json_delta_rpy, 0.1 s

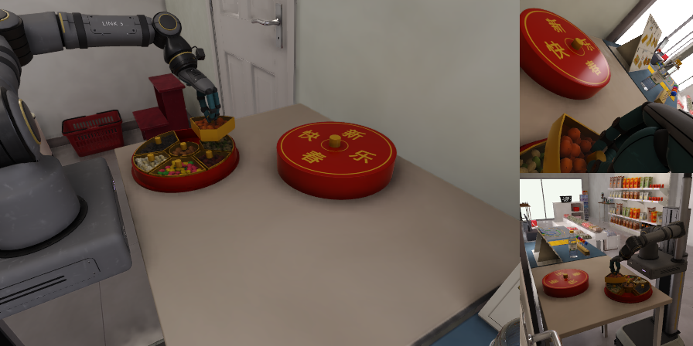R 424 190 960, 2 -5 -100, 26 -96 5, 7, tips 13 29 104, 18 50 105, 3 48 105. Base. Camera 215 -508 1254, 36 76 -54, 89 -46 -5

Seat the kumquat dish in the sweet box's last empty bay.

{"arm": {"position": {"x": -6.0, "y": 19.8, "z": -2.4}, "rotation": {"roll": 0.0, "pitch": 0.0, "yaw": -0.7}, "grip": 0.00}}
